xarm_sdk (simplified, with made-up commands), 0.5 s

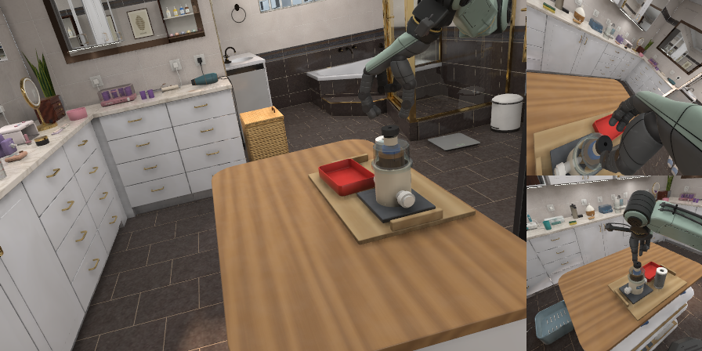R 427 380 1030, 0 0 -100, 82 -57 0, 50, tips 20 22 148, 31 90 150, 8 90 149, -13 49 80. Camera 533 1219 1271, 22 -90 -39, -97 -16 -18
arm.set_servo_cartesian([427.1, 380.2, 1030.4, 179.9, -0.1, 55.4])
arm.set_gripper_position(366)
arm.move_thumb(19.7, 21.6, 148.4)
arm.move_index(30.8, 90.3, 149.8)
arm.move_middle(8.1, 90.4, 149.4)
arm.move_ring(-13.3, 48.7, 79.9)

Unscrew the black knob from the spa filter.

arm.set_servo_cartesian([424.4, 377.4, 993.5, 179.9, 0.0, 55.5])
arm.set_gripper_position(364)
arm.move_thumb(19.9, 21.5, 148.3)
arm.move_index(30.7, 90.6, 149.7)
arm.move_middle(8.0, 90.5, 149.4)
arm.move_ring(-13.3, 48.7, 80.1)
